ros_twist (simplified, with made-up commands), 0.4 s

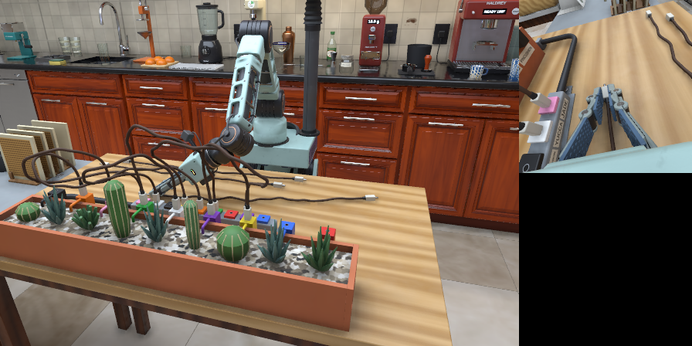R 577 -176 22, 9 -82 -56, -99 -11 0, 12. Base. Camera 1403 370 508, -87 -26 -42, -28 96 -2

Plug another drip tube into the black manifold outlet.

twist: {linear: {x: -0.008, y: 0.033, z: 0.129}, angular: {x: 0.33, y: -0.48, z: -0.32}}
gripper: {position: 0.000}
cmd_vel: {linear: {x: 0.000, y: 0.000}, angular: {z: 0.000}}
